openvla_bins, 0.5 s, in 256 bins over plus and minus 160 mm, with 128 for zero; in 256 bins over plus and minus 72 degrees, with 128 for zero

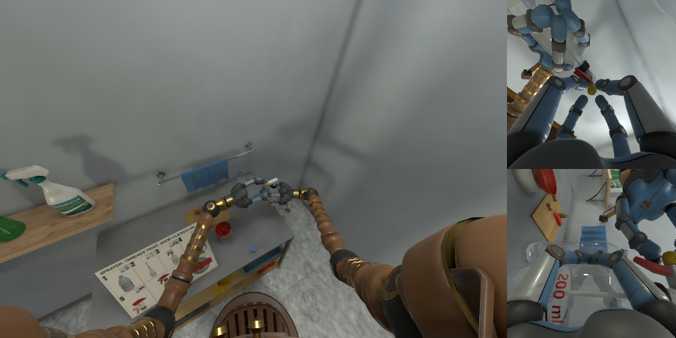R 47 139 986, -100 -3 7, 3 -100 -2, 4, tips 0 -18 174, 5 -4 173, -5 5 173, -19 2 171. L 53 87 875, 87 -35 34, -48 -53 70, 28, tips 0 24 179, 24 0 179, 0 -24 179, -24 0 179. Base. Camera 1039, 0 -68 -73

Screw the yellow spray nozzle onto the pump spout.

128 128 128 128 128 128 0 128 128 128 128 128 128 128 128 128 128 128 128 127 128 126 51 158 98 37 128 128 128 128 128 128 128 128 128 128 128 128 128 128 128
